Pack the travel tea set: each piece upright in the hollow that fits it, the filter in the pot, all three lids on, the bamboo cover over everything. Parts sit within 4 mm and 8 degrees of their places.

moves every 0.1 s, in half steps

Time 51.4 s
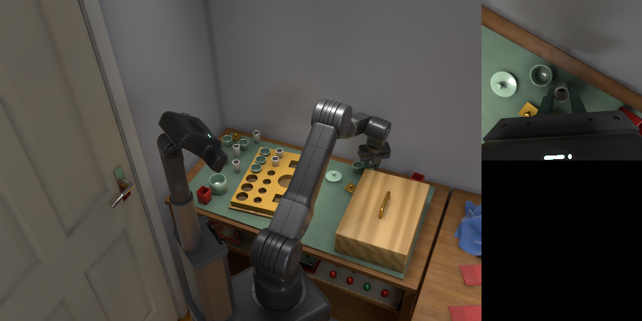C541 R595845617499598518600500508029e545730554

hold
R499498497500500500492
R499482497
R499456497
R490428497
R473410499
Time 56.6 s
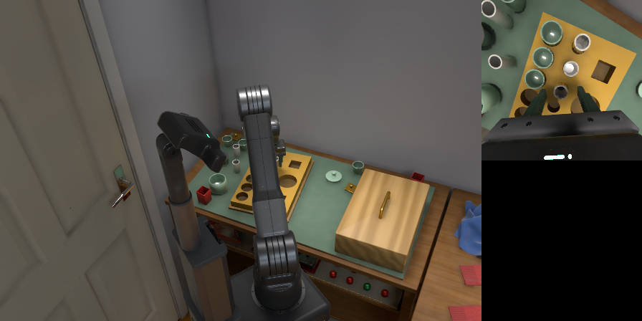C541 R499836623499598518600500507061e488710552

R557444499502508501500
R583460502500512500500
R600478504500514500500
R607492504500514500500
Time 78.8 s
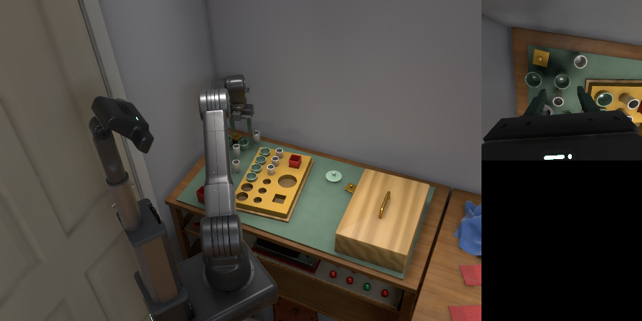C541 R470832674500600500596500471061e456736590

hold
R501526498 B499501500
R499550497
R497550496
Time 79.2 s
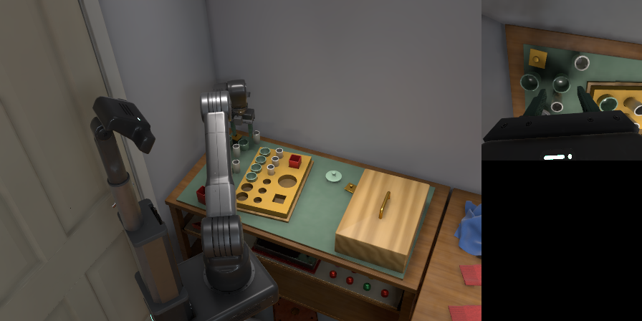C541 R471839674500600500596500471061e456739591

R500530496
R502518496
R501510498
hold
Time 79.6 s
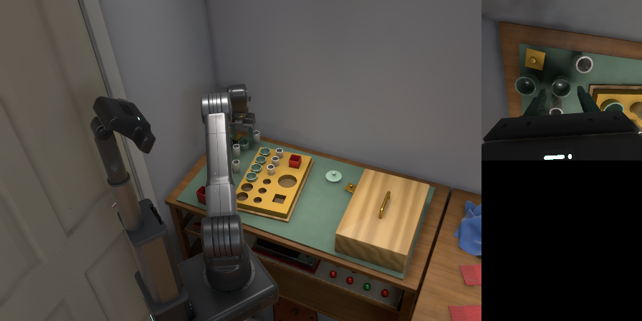C541 R471843674500600500596500471061e456741592

hold
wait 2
R499516497
R499532497
R499530497
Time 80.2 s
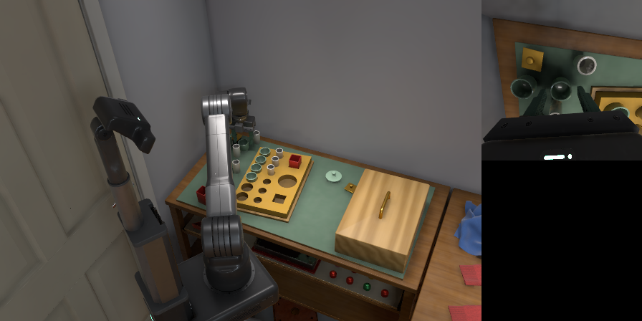C541 R471847674500600500596500471061e456743593

R498518499
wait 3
R499498497500500500476
hold
hold
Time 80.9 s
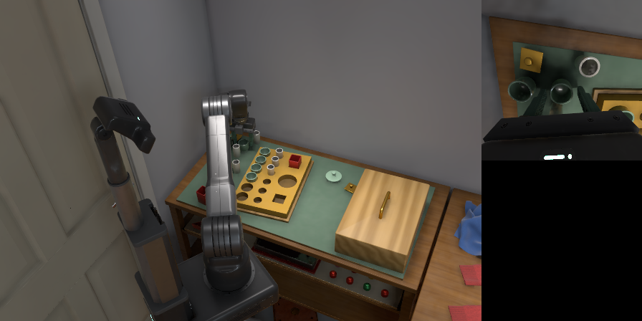C541 R471849674500600500596500471061e456745594

hold
hold
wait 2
R501498498500500500492
R501484498
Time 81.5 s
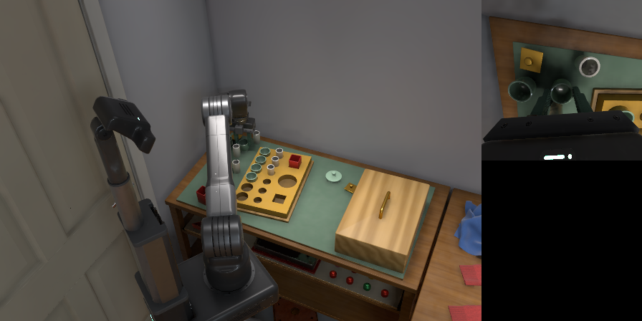C541 R471849674500600500596500471044e456745594

R499456497
R499428493
R500412484
R502420462
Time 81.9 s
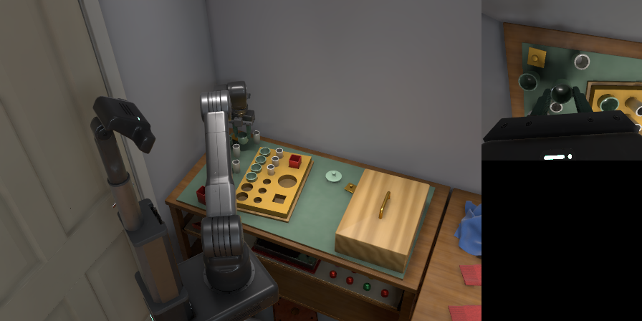C541 R471836673500600500596500471044e456736590

R502440433
R504464409
R504482395
R504494391
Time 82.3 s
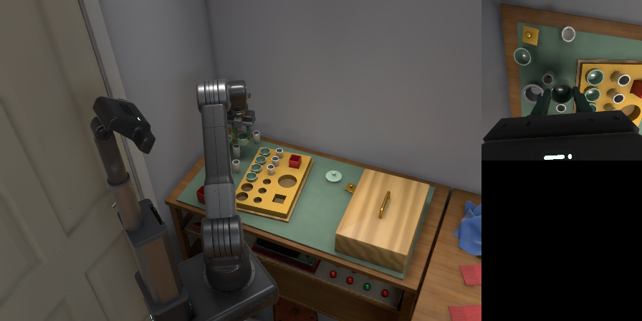C541 R472827655500600500596500471044e457718578

R504498391
R504498391
R505498389
R505498389
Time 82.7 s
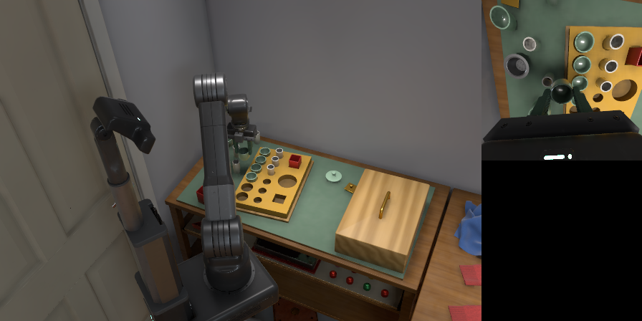C541 R472827631500600500596500471044e457705566

R504498391
R503504397
R504514409
R503520431
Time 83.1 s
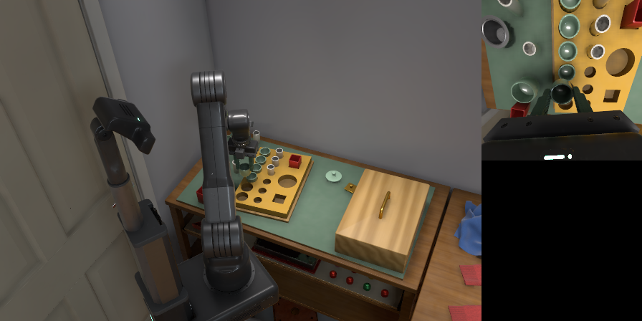C541 R473828612500600500596500471044e457697555

R501520460
R501518482
R500512491
R501506498
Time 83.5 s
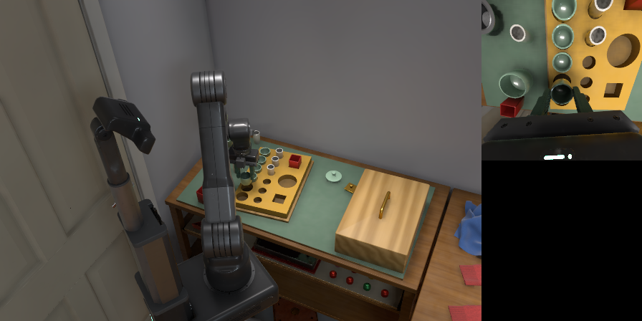C541 R473833604500600500596500471044e457697556

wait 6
R501500498
hold
hold
R501498498
hold
R501508498
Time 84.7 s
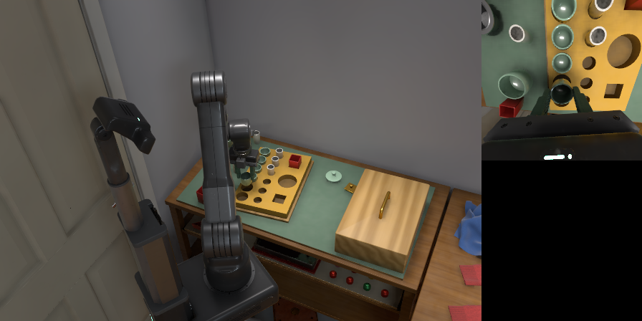C541 R473833604500600500596500471044e457697556

R501526498
R499534497
R499526497
R499522497
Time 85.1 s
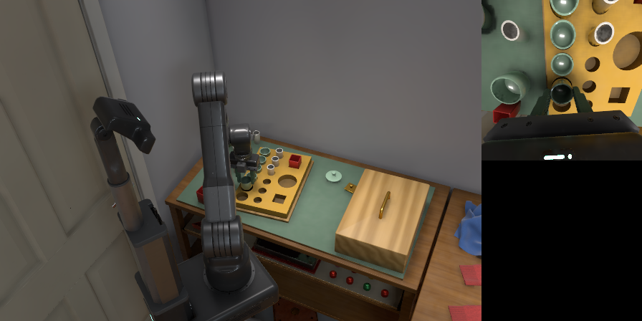C541 R473839604500600500596500471044e457700560

R501526498
R501526498
R501518498
R501508498
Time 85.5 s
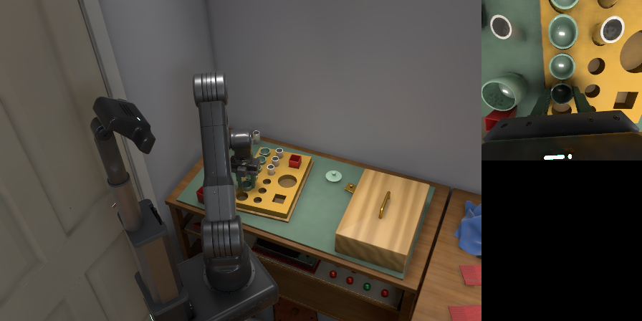C541 R473844604500600500596500471044e457704564

hold
hold
R499500497500500500517
hold
hold
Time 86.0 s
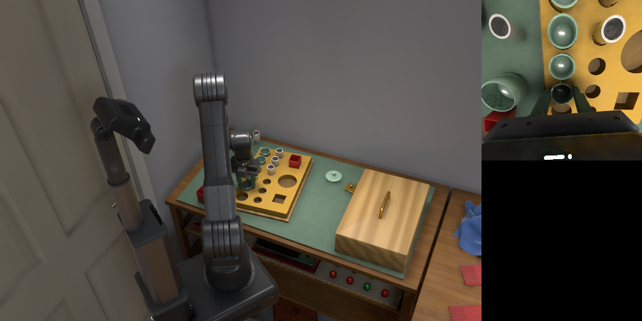C541 R473845604500600500596500471049e457704565

hold
R500494500
R500472504
R498448512501496498500
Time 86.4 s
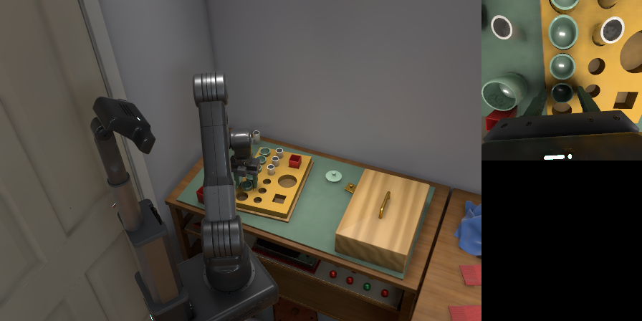C541 R473844604500600500596500471061e457703563

R488442539503490499500
R481452569502484501500
R475470593502478501500
R472488603503476499500
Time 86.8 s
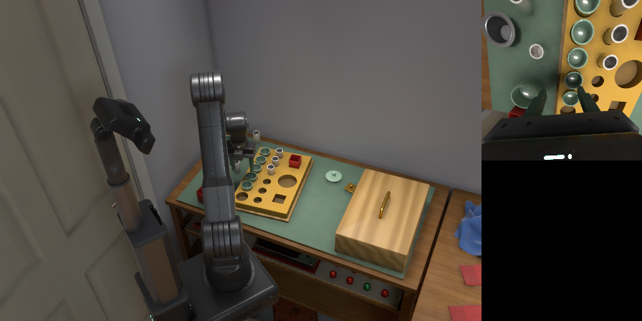C541 R470833619500600501598500482061e455702562

R471496605503474499500
R472498606502474501500
R471498607504476502500
R471498607504476500500
